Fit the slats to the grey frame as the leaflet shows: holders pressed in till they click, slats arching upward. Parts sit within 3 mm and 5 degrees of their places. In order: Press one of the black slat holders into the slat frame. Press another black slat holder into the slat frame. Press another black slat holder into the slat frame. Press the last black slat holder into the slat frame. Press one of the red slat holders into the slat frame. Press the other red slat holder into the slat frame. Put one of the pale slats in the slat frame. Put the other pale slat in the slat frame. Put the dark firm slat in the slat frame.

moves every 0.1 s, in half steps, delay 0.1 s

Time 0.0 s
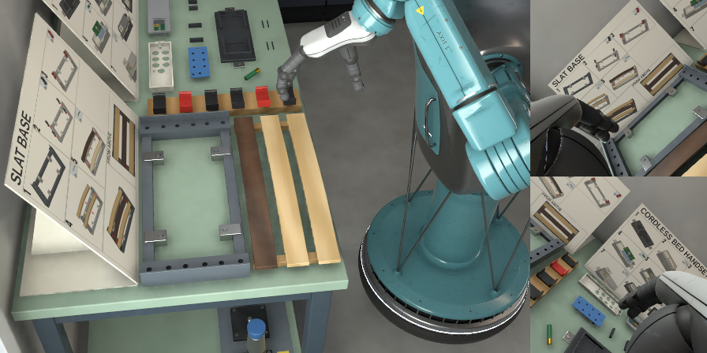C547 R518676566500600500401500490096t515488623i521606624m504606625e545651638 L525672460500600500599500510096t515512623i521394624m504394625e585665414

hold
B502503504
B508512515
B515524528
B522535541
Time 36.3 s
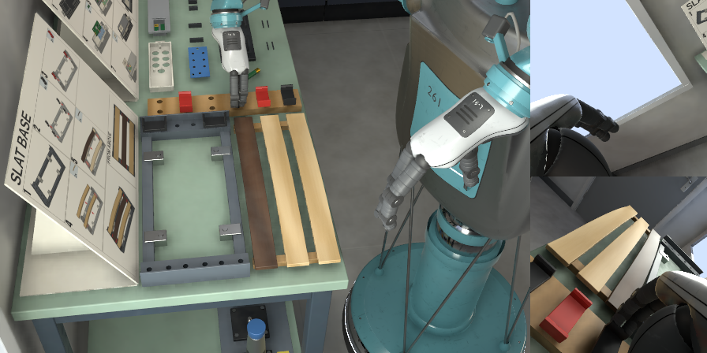C547 R490730528500600501513501401041t515519624i520575625m504576625e531665602 L547642376500600500589500546096t515512623i521394624m504394625e610646358

R497452490499504498500
R492454473499512498500
R486466444500522500500
R477482413500534500500
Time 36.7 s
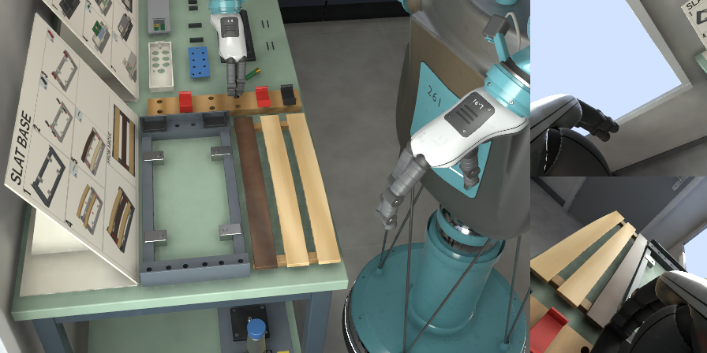C547 R488721523501600501505501400041t515519624i520575625m504576625e529666600 L548642376500600500589500546096t515512623i521394624m504394625e610646358

R471494390500544500500e439526455
R468500380500550500500
R467498376499550502500
R469502376499550502500
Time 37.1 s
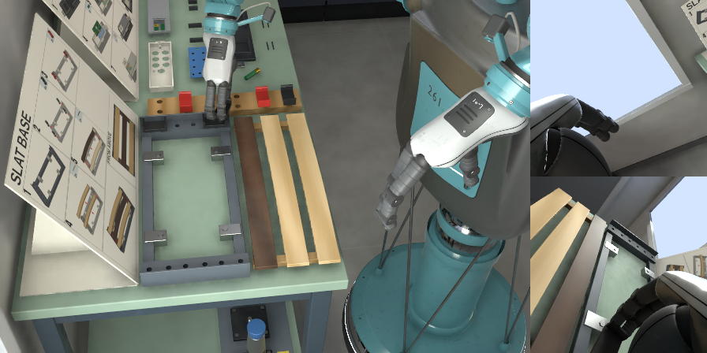C547 R482720498501600501471501404041t515519624i520575625m504576625e515672587 L548642376500600500589500546096t515512623i521394624m504394625e611646358

R469502376499552502500
R467500376501552502500
R467500376501552502500e443516373
R467502376499552502500e455512363
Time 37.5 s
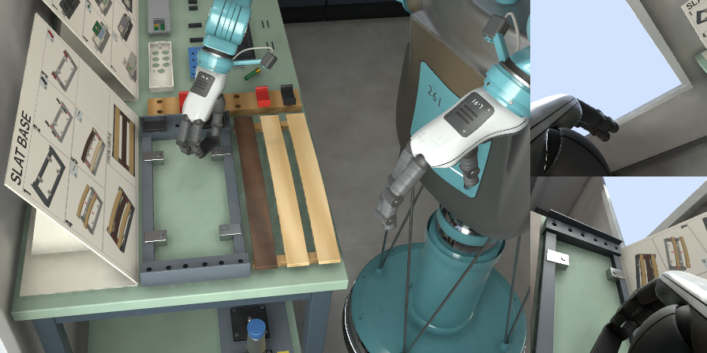C547 R475720472501600501438502421041t515519624i520575625m504576625e501677563 L547642376500600500589500546096t515512623i521394624m504394625e611646358

R467502376499550502500e468510357
R467502376501550502500e482506349
R467502378501552502500t503541484e497500343
R469502378501552502500e515494340
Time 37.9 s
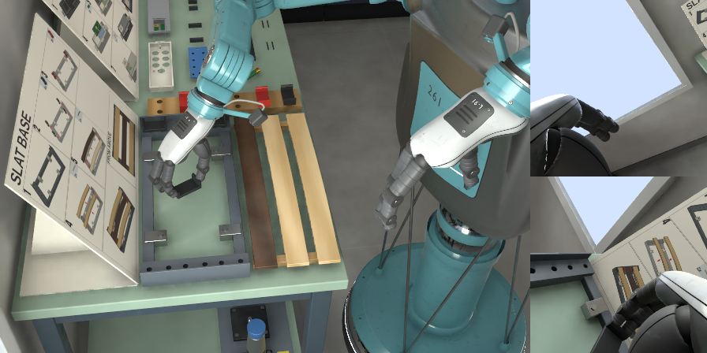C547 R468720446501600500414501449041t515519624i520575625m504576625e496678532 L547642376500600500589500546096t515512623i521394624m504394625e611646358

R471502383501548502500e530490344
R472502396501542502500e544484354
R477504411501536502500e558480367
R481502433501528504500e559474392
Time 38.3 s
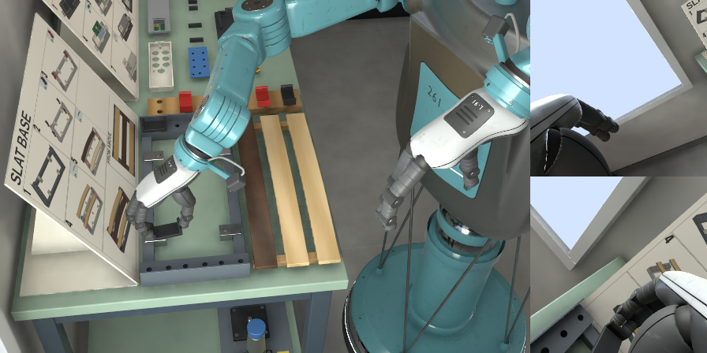C547 R462720424502600500402502479041t515519624i520575625m504576625e505675500 L547642376500600500589500546096t515512623i521394624m504394625e610646358

R489502455501520504500e550474419
R492500477
hold
hold
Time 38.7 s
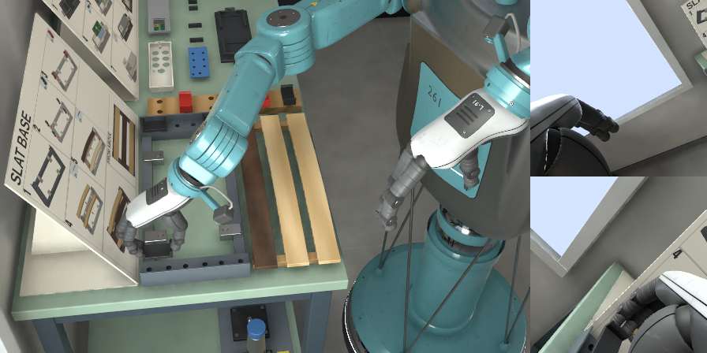C547 R461720418501600501401501487041t515519624i520575625m504576625e512671489 L547642376500600500589500546096t515512623i521394624m504394625e610646358

hold
hold
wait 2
R501502502
hold
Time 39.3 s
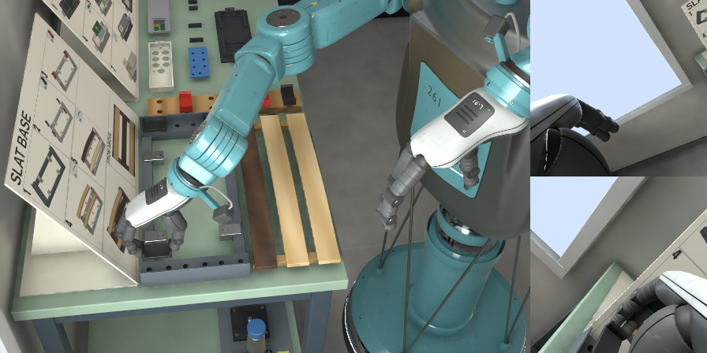C547 R460720418500600501401500487041t515519624i520575625m504576625e512671490 L547642376500600500589500546096t515512623i521394624m504394625e610646358

hold
hold
R498510501
R498520501498500501500
R498528501
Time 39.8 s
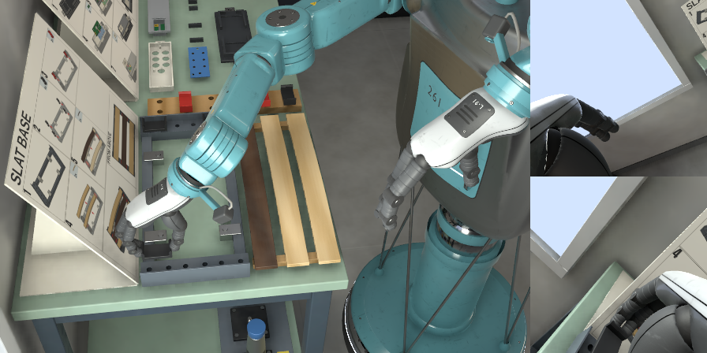C547 R460722418500600500401500487041t515519624i520575625m504576625e512673490 L548642376500600500589500546096t515512623i521394624m504394625e611646358

R498528501
R501524498
R502518499
R500512500
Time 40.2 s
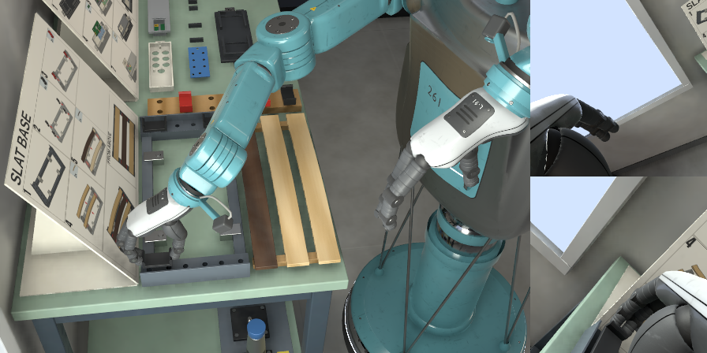C547 R460727418500600500401500487041t515519624i520575625m504576625e512675490 L547642376500600500589500546096t515512623i521394624m504394625e610646358

R498512501
R500512500
R500512500
hold
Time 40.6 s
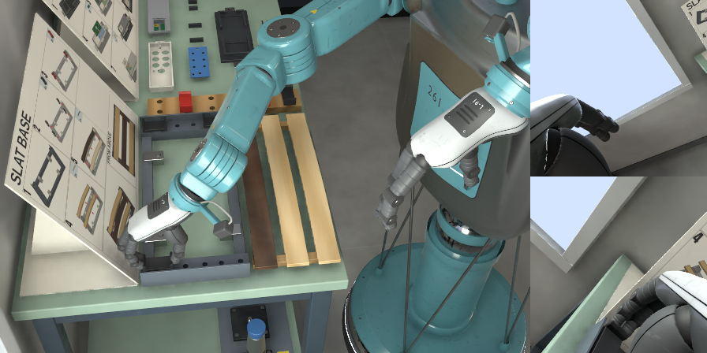C547 R460729418500600500401500487041t515519624i520575625m504576625e513676489 L548642376500600500589500546096t515512623i521394624m504394625e611646358

hold
hold
hold
R501514502
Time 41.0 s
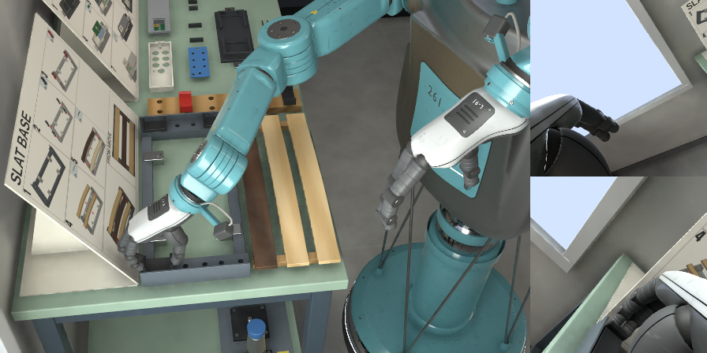C547 R460729418500600500401500487041t515519624i520575625m504576625e513676489 L548642376500600500589500546096t515512623i521394624m504394625e610646358

R501522502
R501528502t502541484m501485496
R500532500
hold
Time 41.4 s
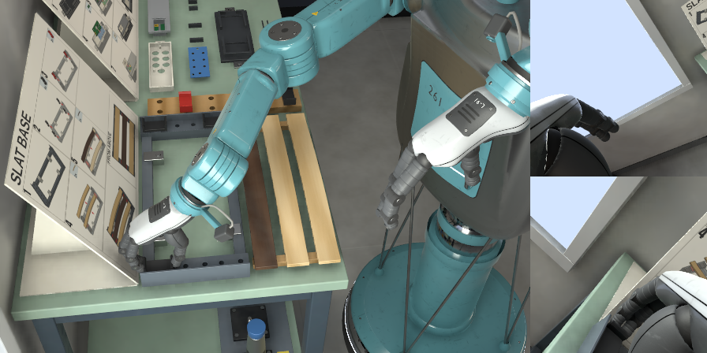C547 R460731418499600499401499487041t514519624i520575625m504575625e514677489 L548642376500600500589500546096t515512623i521394624m504394625e611646358

R501524502t505542485i500472492
R501524502501500498500
hold
hold
R500512500t502522495i500485497m500492498
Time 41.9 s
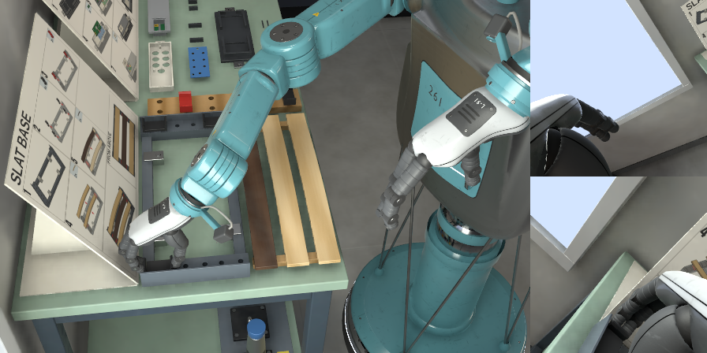C547 R460731418500600499401500488041t514519624i520575625m504576625e514677489 L548642376500600500589500546096t515512623i521394624m504394625e611646358

R500502500t499500500i500499500m500499500
R500500500t500499500i500501500m500501500
R500498500t500499500i500502500m500502500
R502488499t500499500i500502500m500502500
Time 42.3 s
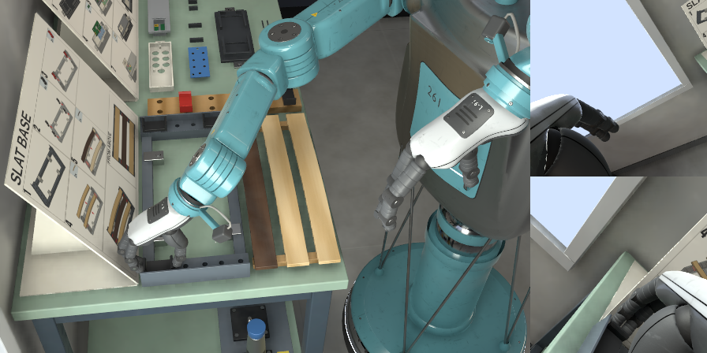C547 R460731418500600500401500488046t514516624i520577625m503577625e513677489 L547642376500600500589500546096t515512623i521394624m504394625e610646358

R502472501t500498500i500502500m500503500
R509456516500494500500t500493500i500506500m500507500
R516452535500486500500t501495500i501505500m501505500e447482571
R525464557500478500500t501497500i501502500m501502500
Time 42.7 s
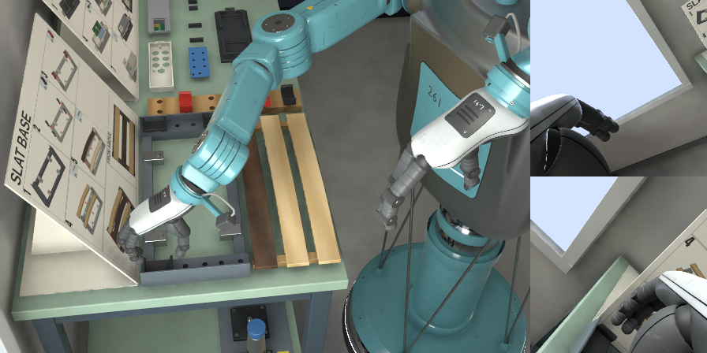C547 R462723421500600500401500483056t514511624i520582625m504583625e507674496 L548642376500600500589500546096t515512623i521394624m504394625e610646358

R535480573499472498500t501500500m500498500
R544492587499466498500t500501500m500498500
R550496602501460498500
R555500613501456498500e475504646
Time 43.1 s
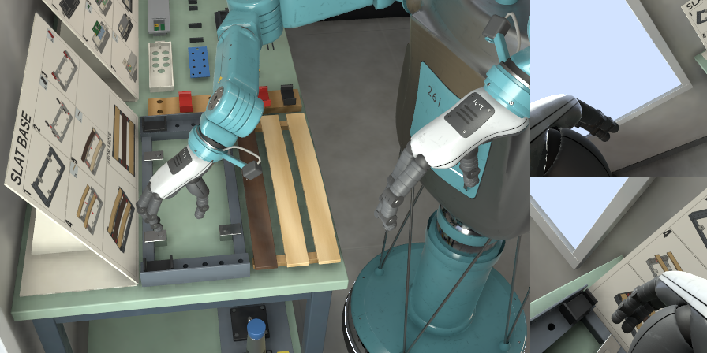C547 R470720439499600499408499460055t515512624i521582625m504582625e497676523 L547642376500600500589500546096t515512623i521394624m504394625e610646358

R558502617501456498500e490498648
R560502616501454498500e506496644
R559500614501454498500e520494642
R558502615501454498500e533494638
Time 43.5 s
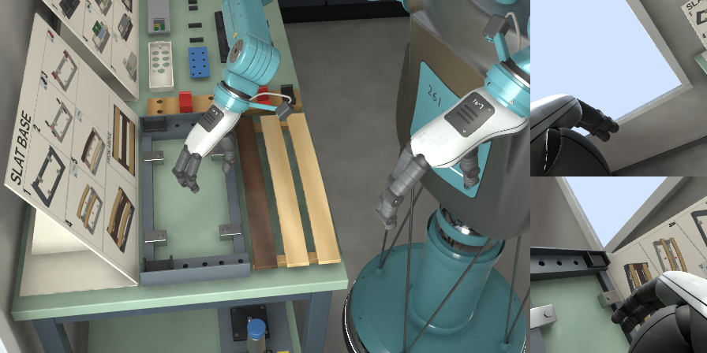C547 R483720463499600499426499433055t515512624i521582625m504582625e498675553 L548642376500600500589500546096t515512623i521394624m504394625e611646358

R558504615501454498500e547488634
R558502615501454498500e561482633
R558500617501454498500e576476628
R558500615499454498500e588468620
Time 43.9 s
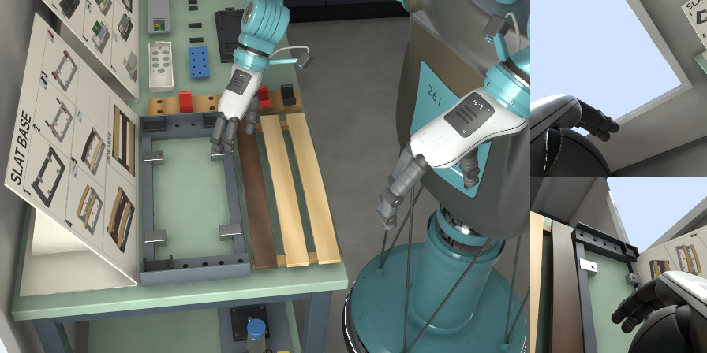C547 R495720487500600500452500412055t515512624i521582625m504582625e510672582 L547642376500600500589500546096t515512623i521394624m504394625e611646358

R558502615499454498500
R558502615501456498500
R558500615502456499500
R555500613500456500500
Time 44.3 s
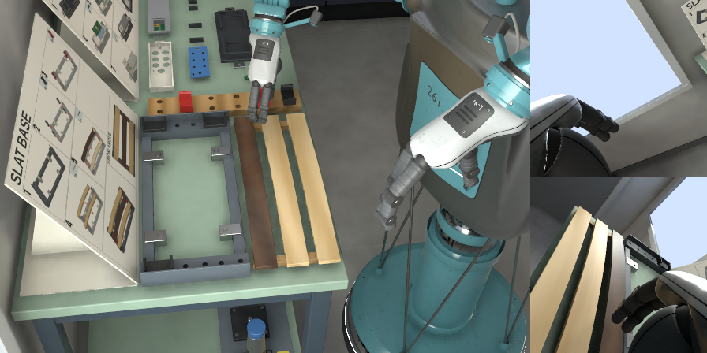C547 R507720511499600500483500402055t515512624i521582625m504582625e533665602 L547642376500600500589500546096t515512623i521394624m504394625e610646358

R552502610499456498500
R545500591501462498500
R533500564501474498500
R519500536499484498500
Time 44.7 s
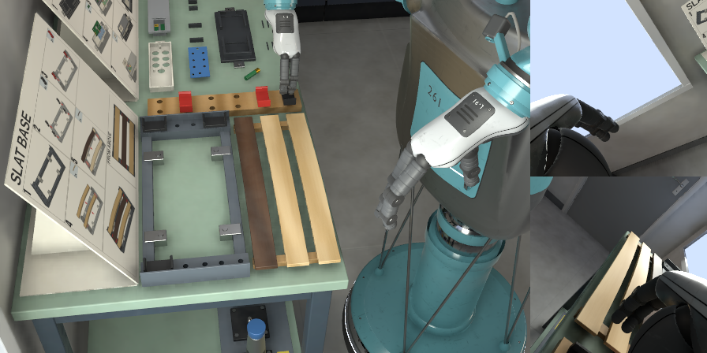C547 R517720530500600500509500400055t515512624i521582625m504582625e553659610 L548642376500600500589500546096t515512623i521394624m504394625e610646358

R507500517
hold
R499500502502500499500
hold
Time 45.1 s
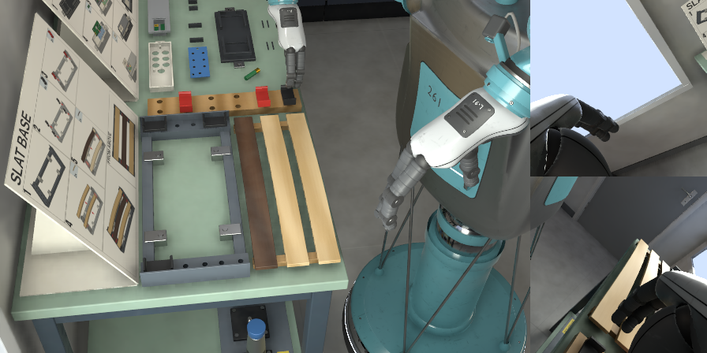C547 R518720532500600499512499401055t515512624i521582625m504582625e555659611 L547642376500600500589500546096t515512623i521394624m504394625e610646358

R500502500
R498508499
R498514499
R496524501
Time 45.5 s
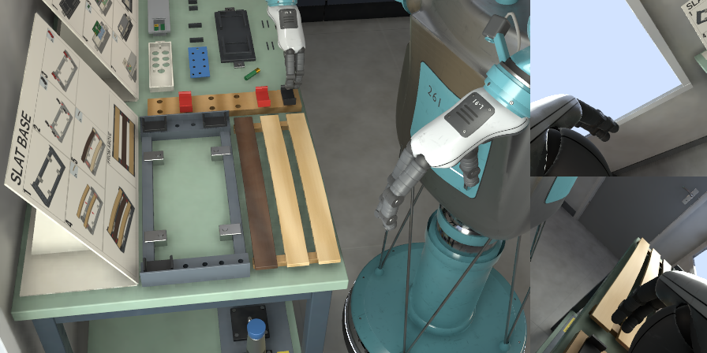C547 R517722532500600500512500401055t515512624i521582625m504582625e554659610 L547642376500600500589500546096t515512623i521394624m504394625e610646358

R496534501502498499500
R498542501
R498542499
R500532500
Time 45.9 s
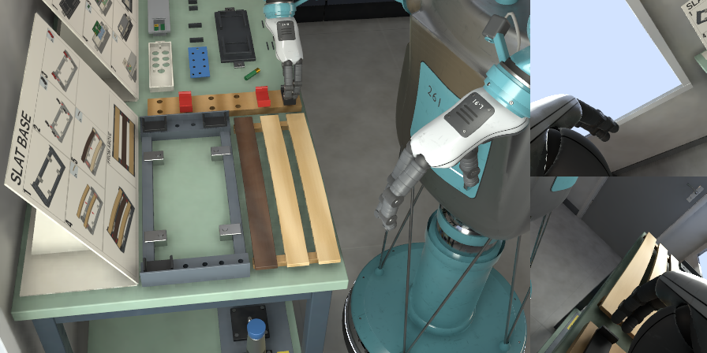C547 R517730532501600501513501401055t515512624i521582625m504582625e550660609 L547642376500600500589500546096t515512623i521394624m504394625e610646358

R502520499
R500510500
hold
hold
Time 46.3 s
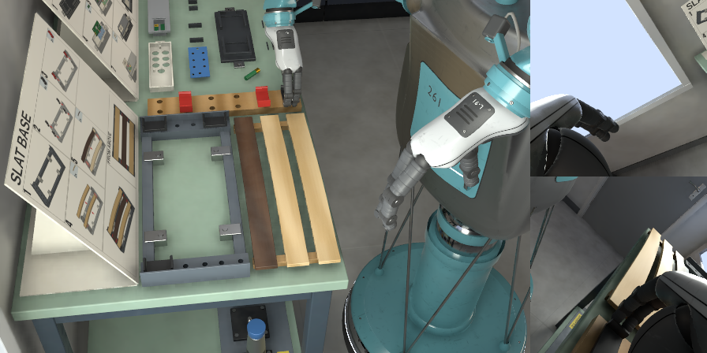C547 R517733532501600501513501401055t515512624i521582625m504582625e549660609 L547642376500600500589500546096t515512623i521394624m504394625e610646358

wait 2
Rt500502500i500498500m500498500
Rt500508500i500492500m500492500
Rt500512500i500488500m500488500
Rt500511500i500489500m500489500
Rt501507499i500496499m500499499
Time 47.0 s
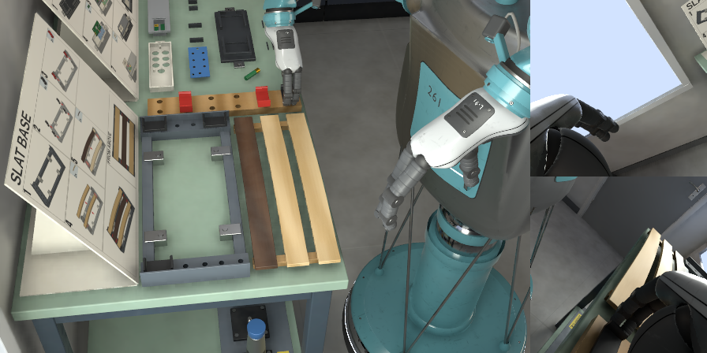C547 R517732532501600501513500401044t515517625i521576626m504576626e549660609 L548642376500600500589500546096t515512623i521394624m504394625e610646358

Rt502524494i500486496m500495497
Rt504539487i499477493m500490496
Rt504539486i499475493m500487496
R500498500t504541485i499471492m501483496
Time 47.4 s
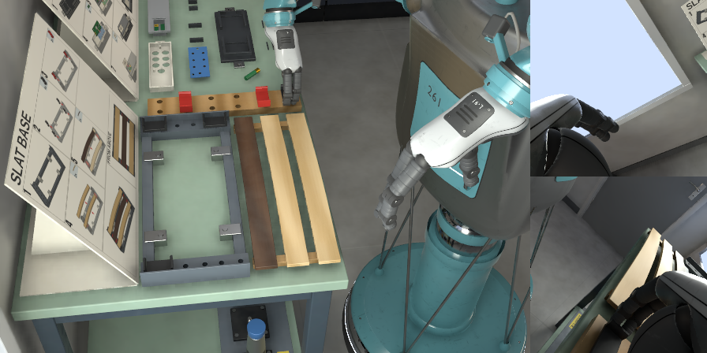C547 R517733532500600501513501401042t515520624i520576625m504576625e549660609 L547642376500600500589500546096t515512623i521394624m504394625e610646358

R500492500
R500484500
R500468500m500484495
R499454498500502500500e519504507
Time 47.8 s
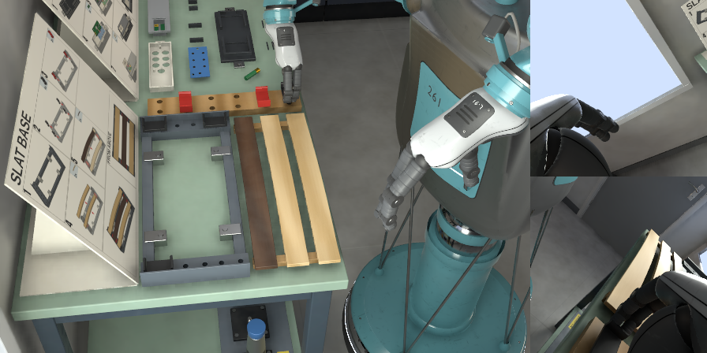C547 R517729532500600501513501401041t515519624i521575625m504576625e551659610 L547642376500600500589500546096t515512623i521394624m504394625e610646358

R498452484500508500500e504506501
R492460465500514500500
R483474432500526500500
R475488403500538500500
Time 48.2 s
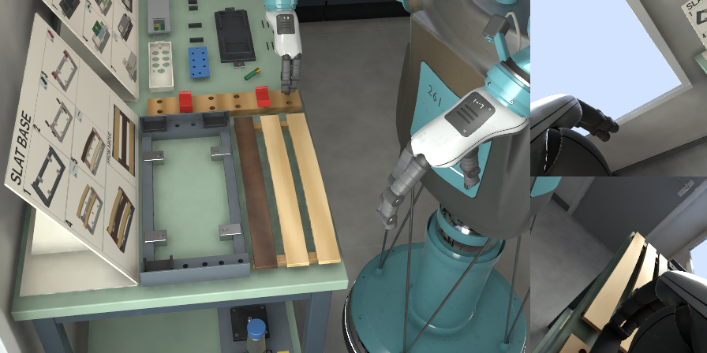C547 R515720524500600501502501400041t515519624i521575625m504576625e547661609 L548642376500600500589500546096t515512623i521394624m504394625e611646358

R472498385500546500500
R469500378500550500500
R473500375499552502500
R473498375497552503500
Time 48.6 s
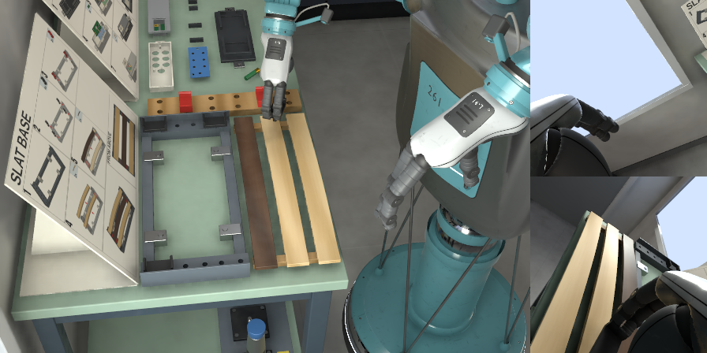C547 R509720500501600502467502405041t515519624i521575625m504575625e521669594 L547642376500600500589500546096t515512623i521394624m504394625e611646358

R471498375497552503500e389538365
R471500375499552502500e403532349
R471500375501550502500e423528339
R471500375501550502500e445524335
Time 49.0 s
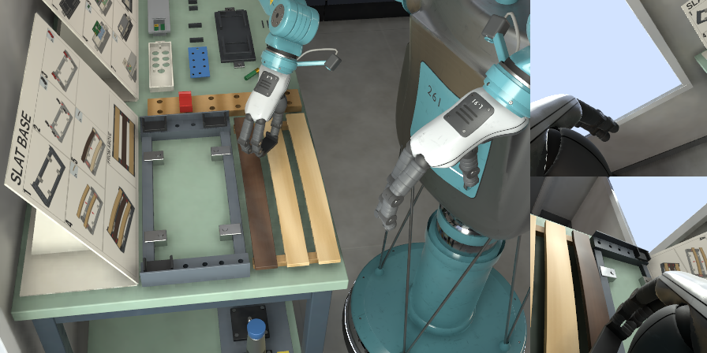C547 R503720473501600501435501424041t515519624i521575625m504575625e501676564 L547642376500600500589500546096t515512623i521394624m504394625e611646358

R469500378499552502500e466516335
R469502378499552502500e485510338
R471502377501550502500
R471502377501550502500
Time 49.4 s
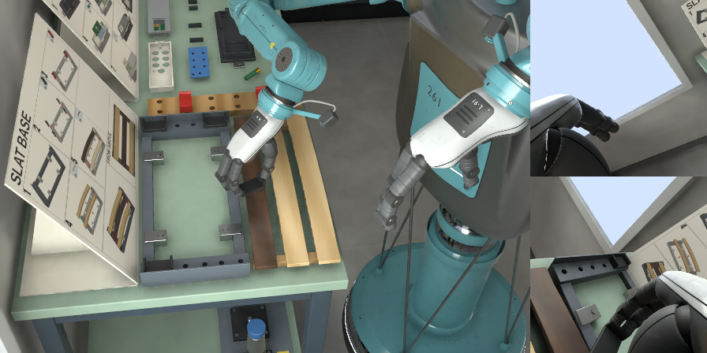C547 R496720448501600500412501453041t515519624i521575625m504575625e497678530 L547642376500600500589500546096t515512623i521394624m504394625e610646358

R472502381501548502500
R473502389501546502500
R480502416501536504500
R489502445501522504500
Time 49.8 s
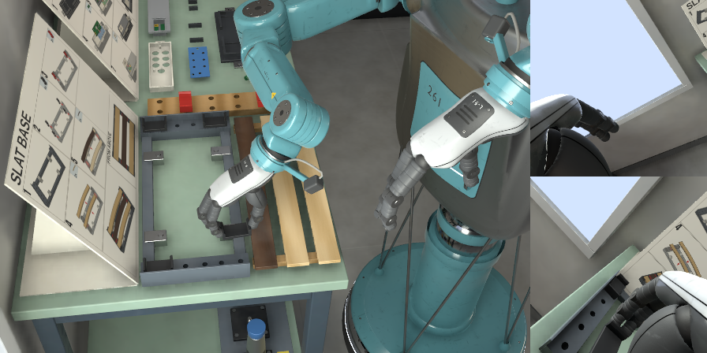C547 R491720425501600501401501483041t515519624i521575625m504575625e505678502 L547642376500600500589500546096t515512623i521394624m504394625e610646358

R493502475501510502500
hold
R498500501t503541484
hold
hold
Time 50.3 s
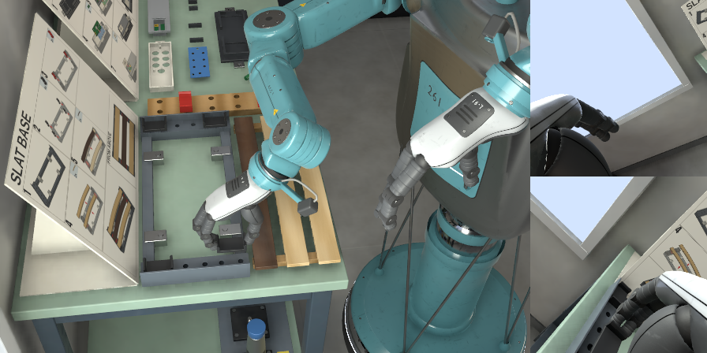C547 R490720422500600501401501488041t515519624i521575625m504576625e507677498 L547642376500600500589500546096t515512623i521394624m504394625e611646358

R498510501498498501500
R498522501
R498528501499498502500e499508504
R499528498
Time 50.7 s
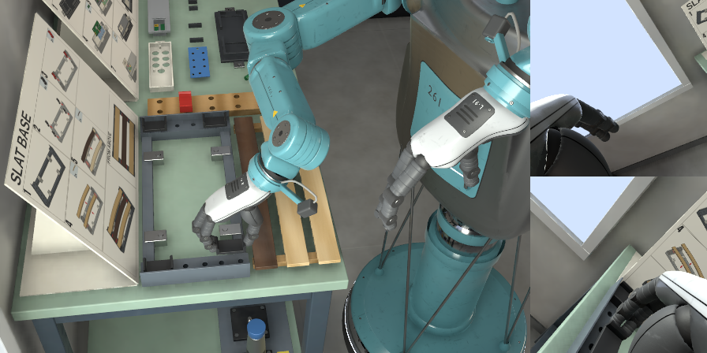C547 R490723422500600500401500487041t515519624i521575625m504576625e507679499 L547642376500600500589500546096t515512623i521394624m504394625e611646358

R500524500
R500520500
R500514500
R500510500
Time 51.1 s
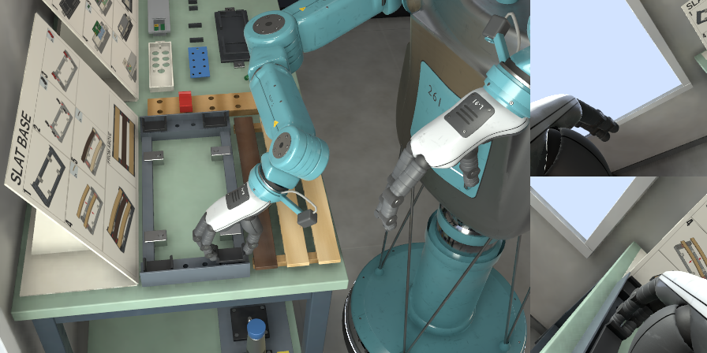C547 R490728422499600500401499486041t515519624i521575625m504576625e507681499 L547642376500600500589500546096t515512623i521394624m504394625e611646358

R500512500
R500516500
hold
hold
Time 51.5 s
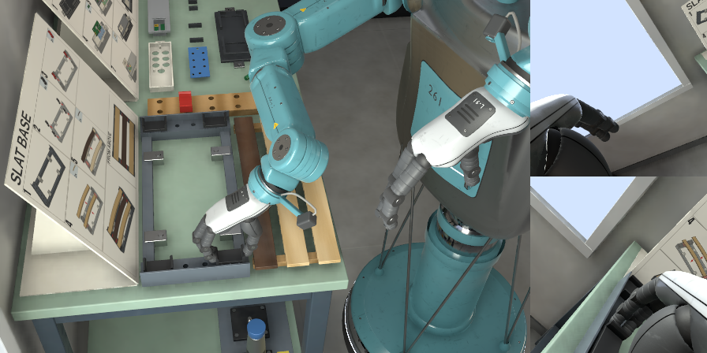C547 R489728422499600499401499486041t514519624i521575625m504576625e507681499 L548642376500600500589500546096t515512623i521394624m504394625e611646358

R501504502
R502496501
R502494501
R504496499500500500500
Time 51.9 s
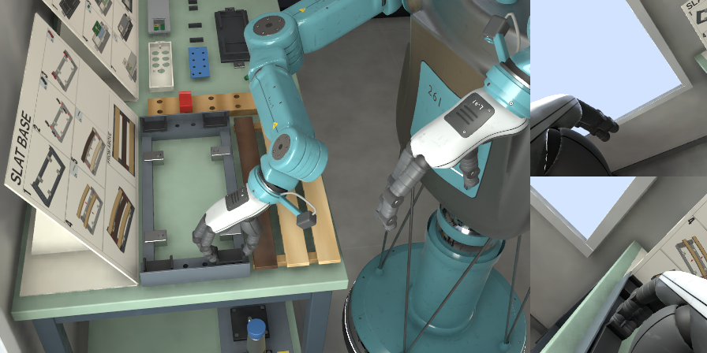C547 R490728422499600500401499486041t514519624i521575625m504576625e507681499 L547642376500600500589500546096t515512623i521394624m504394625e611646358

R502502499
R502508499
R500512500
R500514500
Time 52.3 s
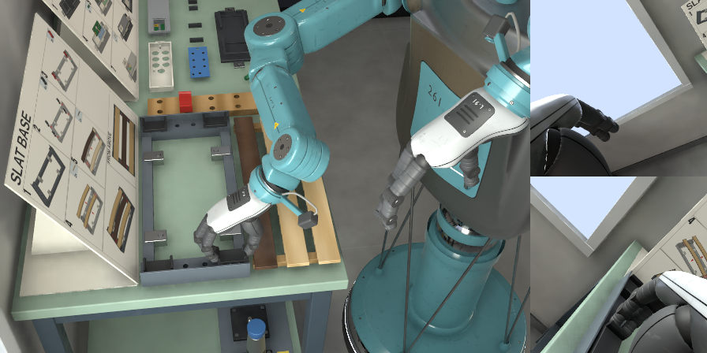C547 R490728422499600500401499486041t514519624i521575625m504576625e507681499 L547642376500600500589500546096t515512623i521394624m504394625e611646358

hold
hold
R500506500
hold
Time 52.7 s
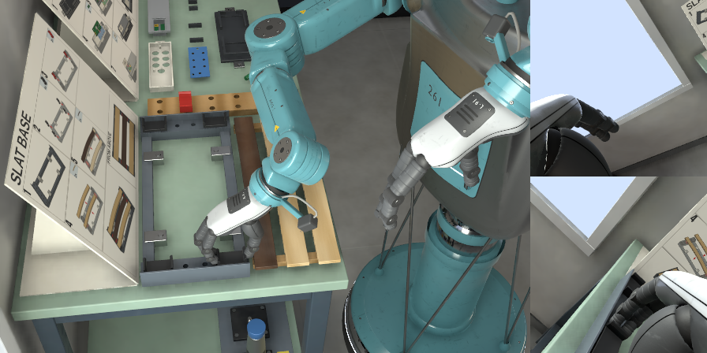C547 R490730422499600500401499486041t514519624i520575625m504576625e508682499 L548642376500600500589500546096t515512623i521394624m504394625e611646358

hold
R500514500
R500522500
R500528500
R501532502
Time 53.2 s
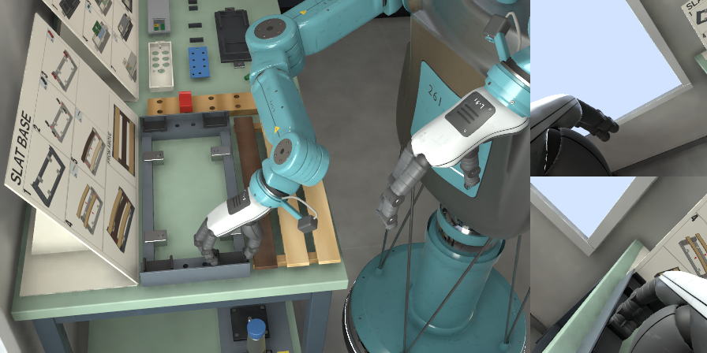C547 R490731422499600499401499486041t514519624i520575625m504575625e508683499 L548642376500600500589500546096t515512623i521394624m504394625e611646358

R501526502
hold
hold
R500512500t502522495i500485497m500492498
R500502500t500501500i500500501m500499500
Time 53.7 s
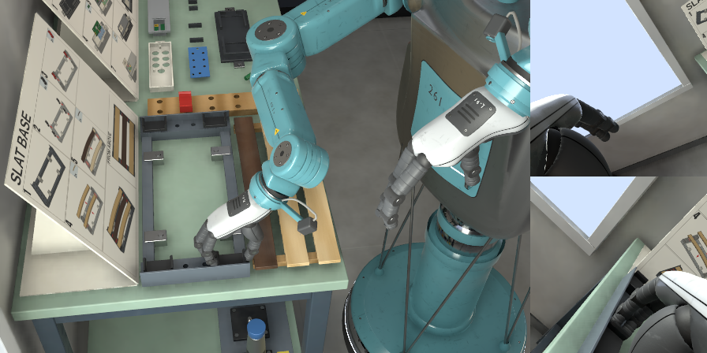C547 R490731422499600499401499486041t514519624i520575625m504576625e508683499 L548642376500600500589500546096t515512623i521394624m504394625e611646358

R500500500t500499500i500501500m500501500
R500498500t500499500i500502500m500502500
R500488500t500499500m500502500
R499474502t500498500i500502500m500502500e492480502
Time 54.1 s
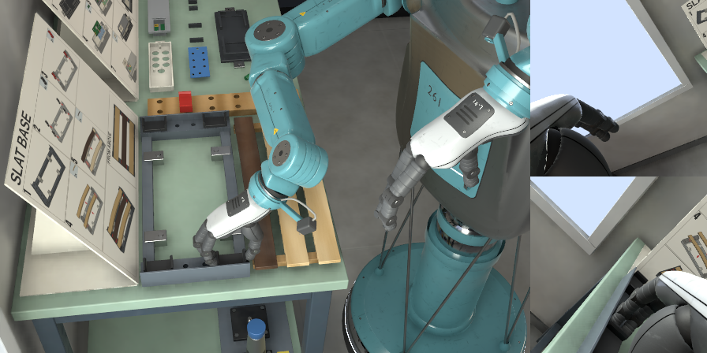C547 R490731422500600500401500486046t514516624i520578626m503578625e508683499 L548642376500600500589500546096t515512623i521394624m504394625e611646358

R494458516500494500500t500493500i500506500m500506500
R490450536500484500500t501494500i500505500m501504500
R482460568500472500500t501497500i501502500m501501500
R477478594500460500500
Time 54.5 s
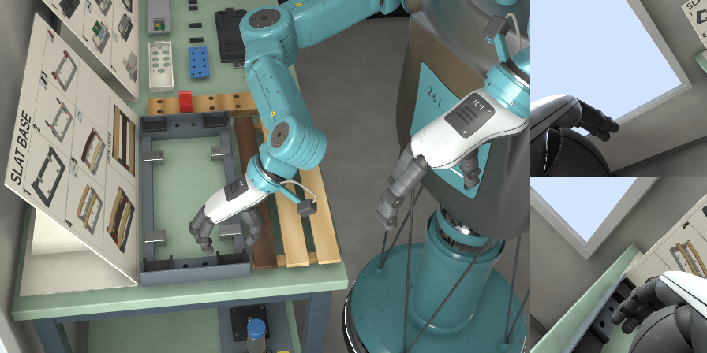C547 R488722427499600499402499478057t515511624i520583626m504582625e502678509 L548642376500600500589500546096t515512623i521394624m504394625e610646358

R473492610501454498500t500501500m500499500e460494646
R470500615501450498500t500501500i500499500e475492655
R471502616502450499500e492492656
R471502616500450500500e508492654
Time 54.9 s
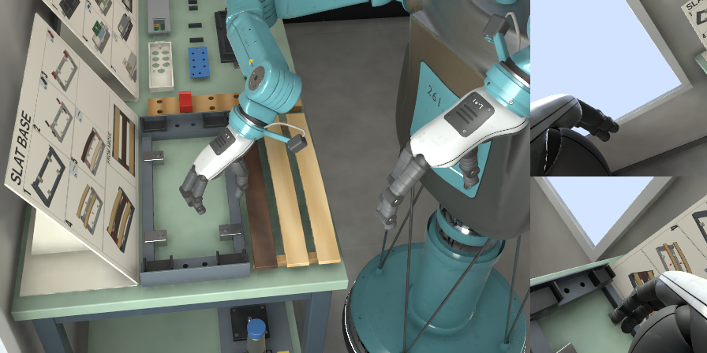C547 R483720450499600500415499447055t515512624i521582626m504581625e496677541 L548642376500600500589500546096t515512623i521394624m504394625e611646358

R470502615499450498500e523488647
R470502615501450498500
R470500615502450499500
R471502616500450500500
